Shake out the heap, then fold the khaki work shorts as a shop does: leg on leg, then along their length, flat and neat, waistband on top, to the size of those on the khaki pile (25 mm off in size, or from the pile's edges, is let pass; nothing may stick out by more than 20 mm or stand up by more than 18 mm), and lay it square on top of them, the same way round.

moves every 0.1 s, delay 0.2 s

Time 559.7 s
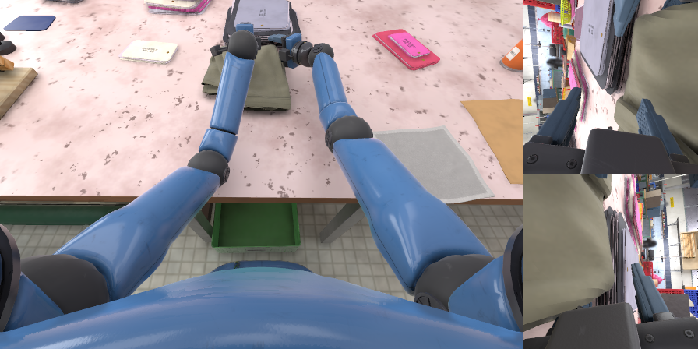C560 R507615454440528575483404522050e546596330 L485602441501541591499591459070e464613319 E500560

R500503499500500500465
R501504499
R501504499
R501503499
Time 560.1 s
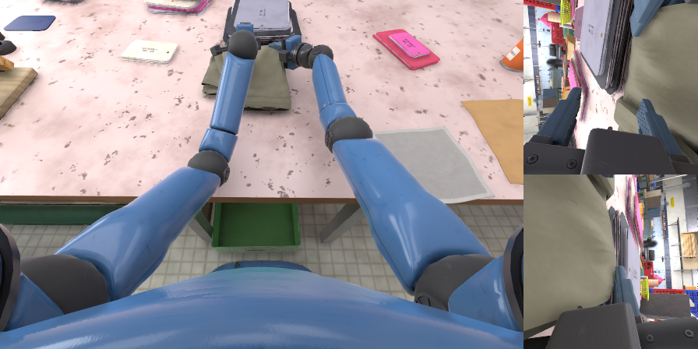C560 R508616453440528575483404522011e546597329 L485602441501541591499591459070e464613318 E500560

R500502499
R500501500
R500501500
hold
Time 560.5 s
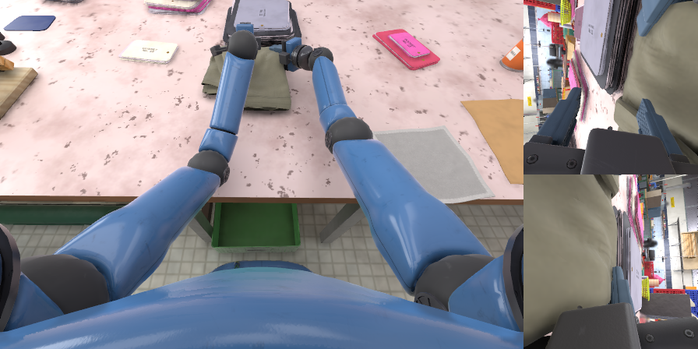C560 R508618453440528575483404522007e546597329 L485602441501541591499591459070e464613318 E500560

hold
hold
L500502501501499499522
L499505503501497498500
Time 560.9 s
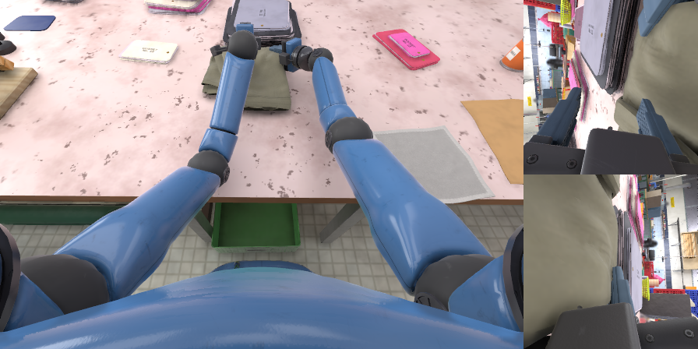C560 R508618453440528575483404522007e546597329 L485602441501541591499591459070e464613318 E500560

L498508504501496496500
L498509505501495495500
L496511506501494495500
L496510507501493494500
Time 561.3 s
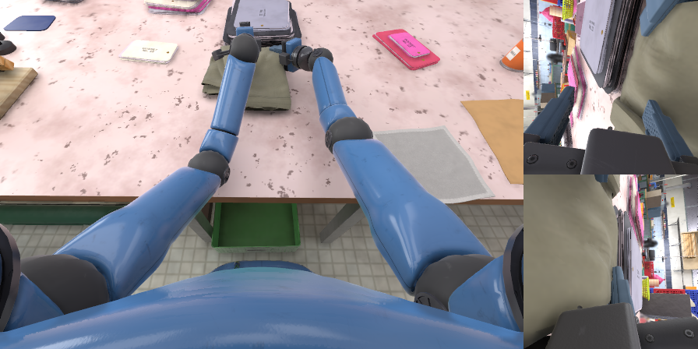C560 R508618453440528575483404522007e546597329 L485606443497540592506592460092e464613318 E500560

L494509507501493494500
L493507507501493495500
L491505506501494497500
L489503505501495499500
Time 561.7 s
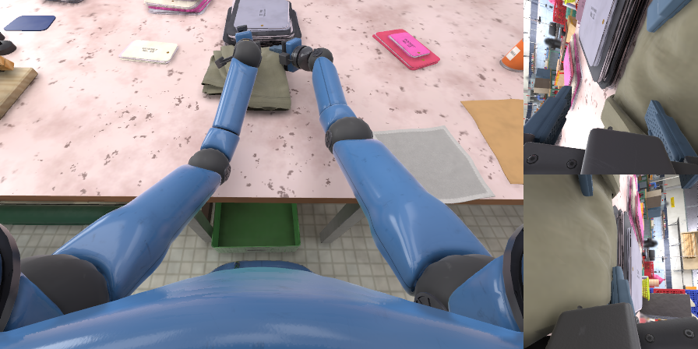C560 R508618453440528575483404522007e546597329 L482610446491539592519591463092e464611320 E500560

L485503504501495500500
L483502504501495500500
L484502505501495500500
L486500505500496501500
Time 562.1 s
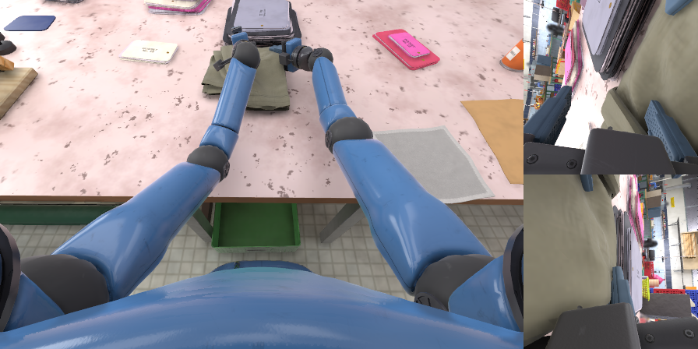C560 R508618453440528575483404522007e546597329 L476611448484538591522591466092e463610321 E500560

L488500505500497501500
L490500505500498501500
L492500504500498501500
L494500502
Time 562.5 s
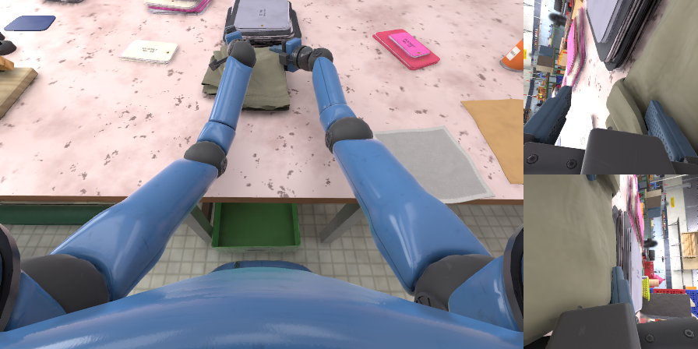C560 R508618453440528575483404522007e546597329 L471611450480537590523592467092e462608322 E500560

L497500501
hold
hold
hold
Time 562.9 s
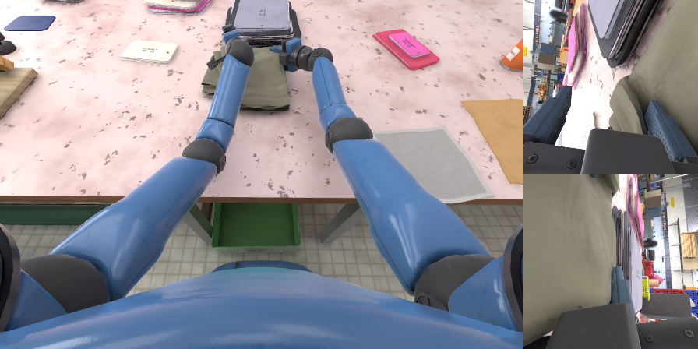C560 R508618453440528575483404522007e546597329 L470611451478537590523592468092e462607323 E500560

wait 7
L498500502
L496499504500500501500
L494498506
L493498507500500501500
L492498508
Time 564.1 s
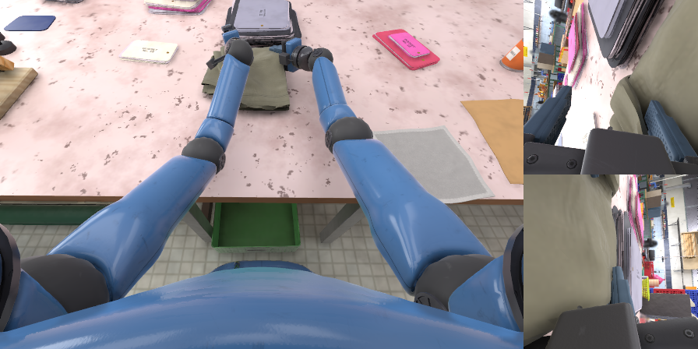C560 R508618453440528575483404522007e546597329 L468611452478537590522592467092e461606324 E500560

L490498509500501502500
L489499509
L489499508
L489499507499501502500
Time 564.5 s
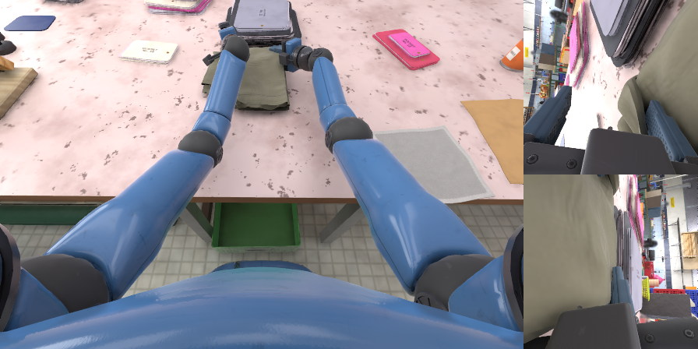C560 R508618453440528575483404522007e546597329 L465610456478537590521592467092e459601327 E500560

L488499506499502502500
L487500505500502501500
L488500504500502502500
L488499504500502502500
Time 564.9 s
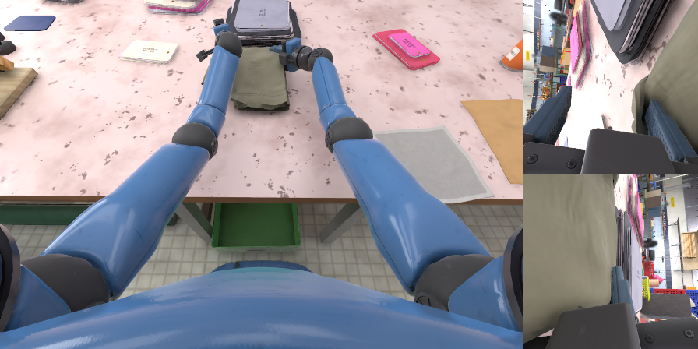C560 R508618453440528575483404522007e546597329 L460610459479538590518592466092e457599328 E500560

L487500503500501502500
L488500502
L489500501500500502500
hold
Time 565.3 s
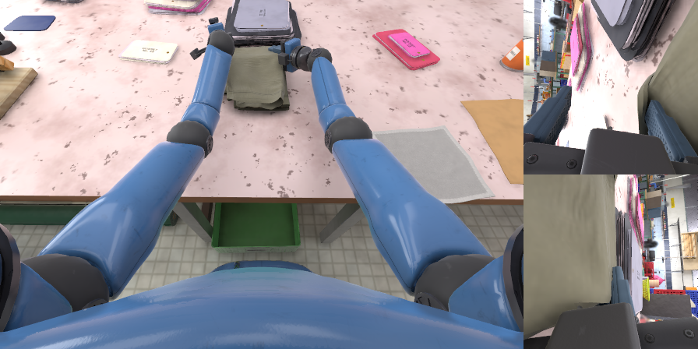C560 R507618453440528575483404522007e546597329 L456610461481538591517592465092e454598329 E500560

hold
L497500500
hold
hold
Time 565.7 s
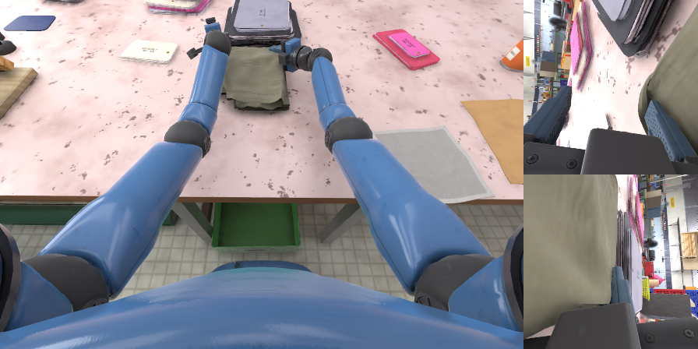C560 R508618453440528575483404522007e546597329 L454610461481538591516592465092e453599329 E500560

hold
L498499500500501501500
L495500500500502501500
L492500500500502501500
L490501501500503502500
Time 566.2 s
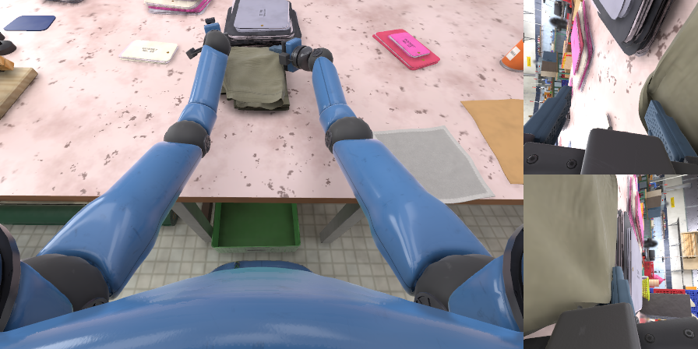C560 R508618453440528575483404522007e546597329 L453610461482537591515593465092e453599329 E500560

L487501500500504502500
L487500499500504502500
L487500499499505502500
L488499498500506502500
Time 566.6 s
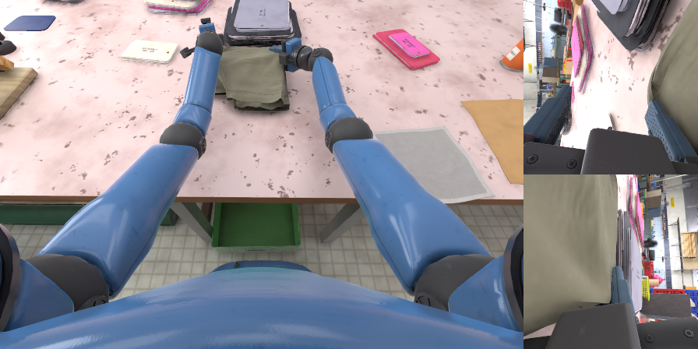C560 R508618453440528575483404522007e546597329 L449611461485537592511593464092e449601328 E500560

L488499497500507502500
L489499496500507501500
L489498497500506501500
L491499497500506501500
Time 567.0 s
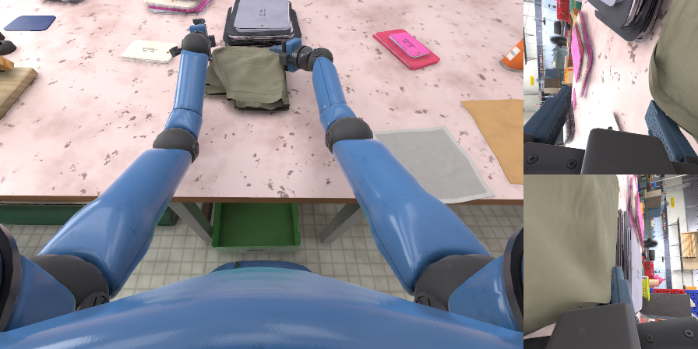C560 R508618453440528575483404522007e546597329 L443611460493537593505593463092e444604327 E500560

L493499498500504501500
L495499498500503501500
hold
hold
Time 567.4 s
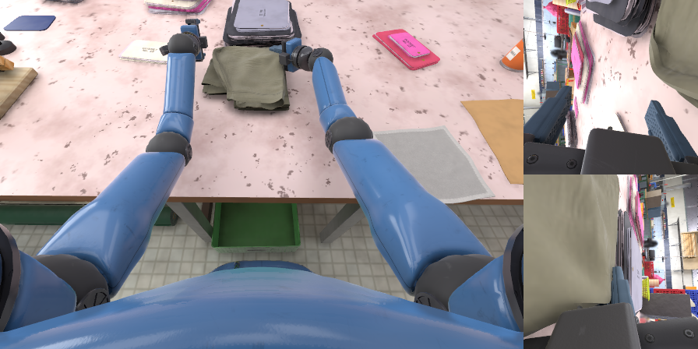C560 R508618453440528575483404522007e546597329 L440610459499537593501593463092e441605327 E500560

hold
L500500499500502500468
L500501498501504500500
L499502496501507499500
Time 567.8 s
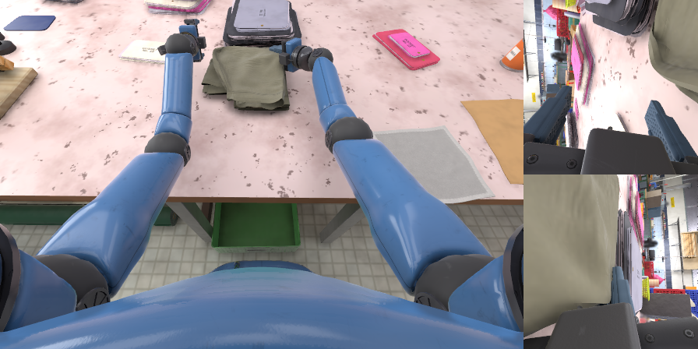C560 R508618453440528575483404522007e546597329 L439610459500537593500593463092e440606326 E500560

L500502494501509499500
L500503493501511499500
L500504493502513500500
L500504492502514500500
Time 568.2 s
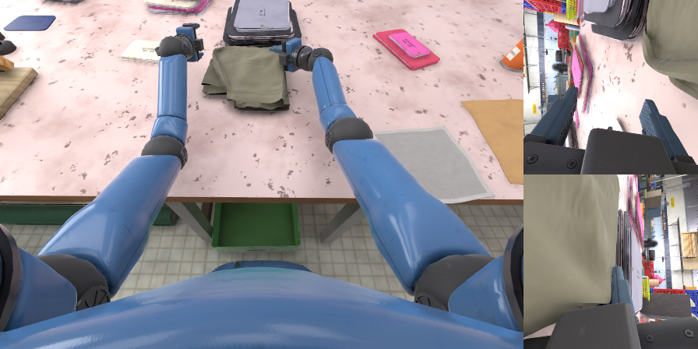C560 R508618453440528575483404522007e546597329 L439611457511536593497593464064e436608325 E500560

L499504492502513499500
L499504492502513499500
L500504492502513499500
L500504492502513500500
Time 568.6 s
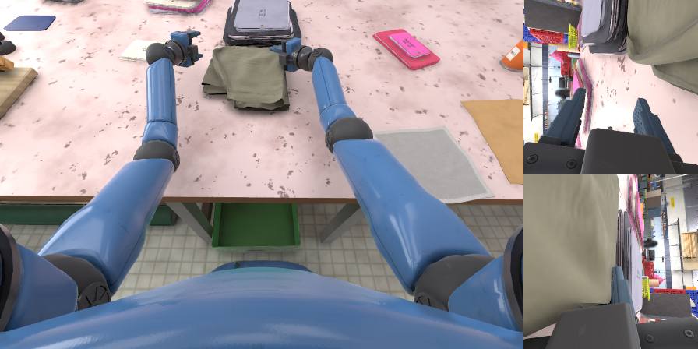C560 R508618453440528575483404522007e546597329 L439613454530533589490594468060e431609323 E500560

L500503493502513500500
L499503493502512499500
L499502494501511499500
L499502495501508500500
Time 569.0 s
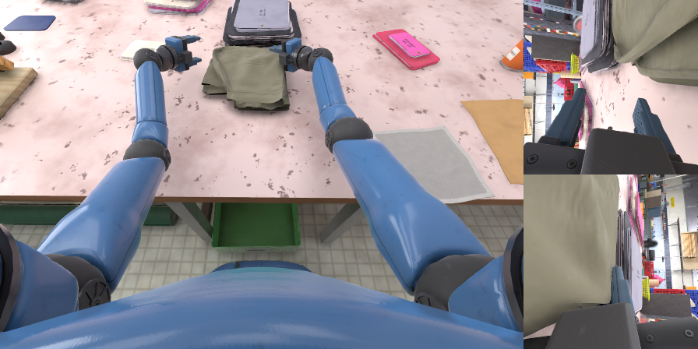C560 R508618453440528575483404522007e546597329 L439615451547530583485595474060e426607324 E500560

L500500496501505500500
L501501498
L500500500500501500500
hold
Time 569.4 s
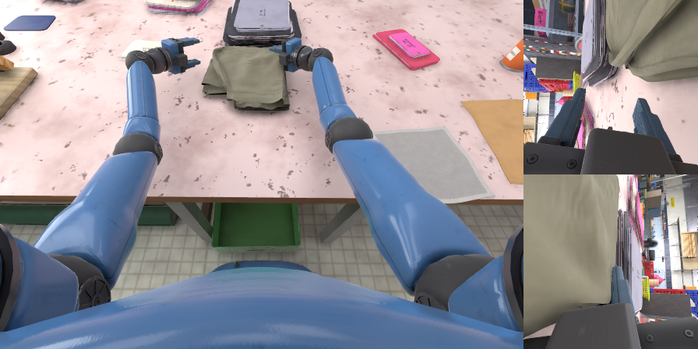C560 R508618453440528575483404522007e546597329 L438616449556528578483596477060e423604325 E500560

L500499499
hold
hold
L502499498
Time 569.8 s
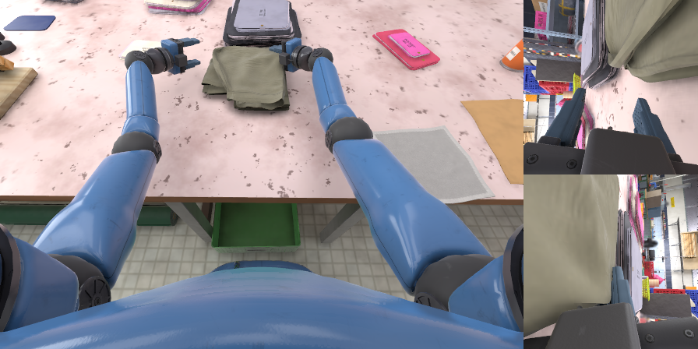C560 R508618453440528575483404522007e546597329 L438616449557528577483596477060e423604325 E500560

L504498495
L506497492499500500500
L507496490
L509496489
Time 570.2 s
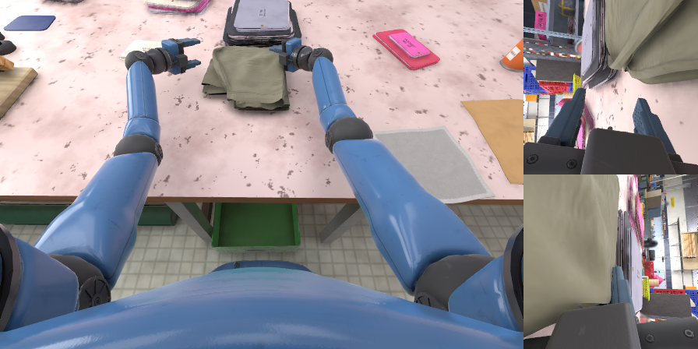C560 R508618453440528575483404522007e546597329 L440616447556529577483596477060e424607324 E500560

L510496490500500501500
L511497492
L510499494
L509501497499500500500
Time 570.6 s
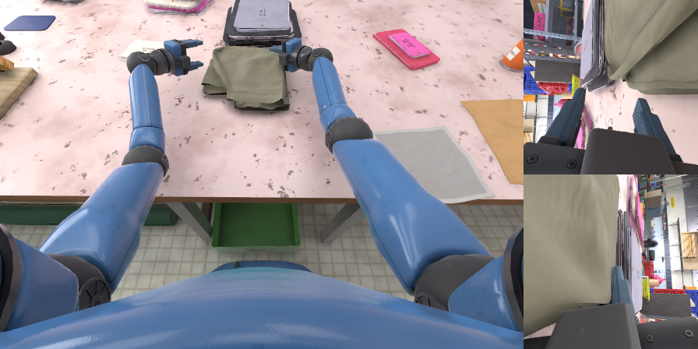C560 R508618453440528575483404522007e546597329 L443614443556530577482595476060e427613320 E500560

L509502500
L509506502
L509510503
L509507504
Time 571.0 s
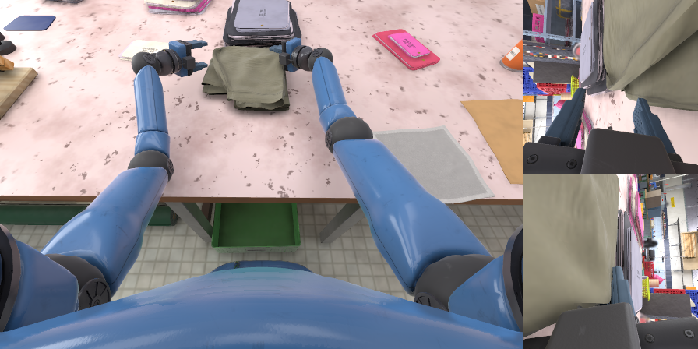C560 R508618453440528575483404522007e546597329 L448615442556530577482595475060e429614320 E500560

L509502505
L509499506
L508499507
L505499507
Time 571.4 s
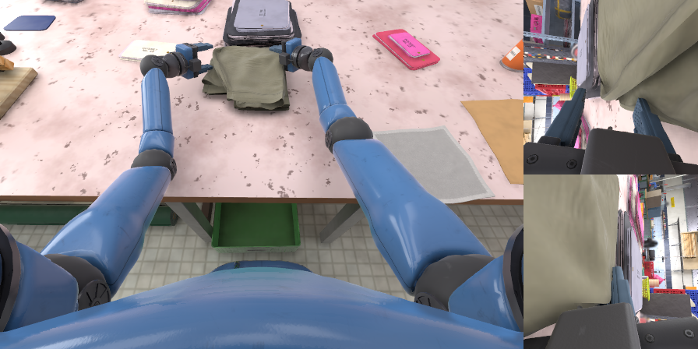C560 R508618453440528575483404522007e546597329 L452617444556531577482595475060e431613321 E500560

L503500505
hold
L501499501
hold
